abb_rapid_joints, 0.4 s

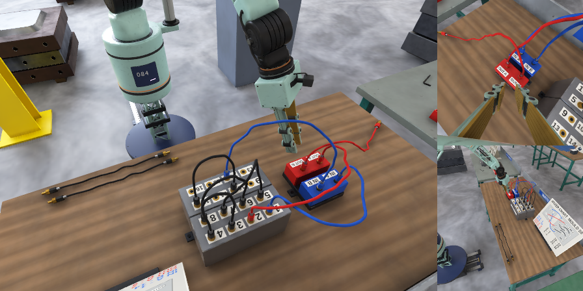R joints -16 47 92 19 23 -36, 943 304 138, 29 21 -93, 59 -81 0, 30. Torso joints 153. Base. Camera 1355 -116 721, -63 26 -73, 41 91 -3
MoveAbsJ [-15.9,46.5,91.7,18.6,23.2,-36.0], vmax, fine, tool0;
g_MoveTo 30.1;
Set_torso [152.7];
Set_base [0.0,0.0,0.0];

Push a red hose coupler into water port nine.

MoveAbsJ [-20.9,48.9,84.1,0.6,40.0,-2.3], vmax, fine, tool0;
Set_base [-0.1,0.0,0.0];
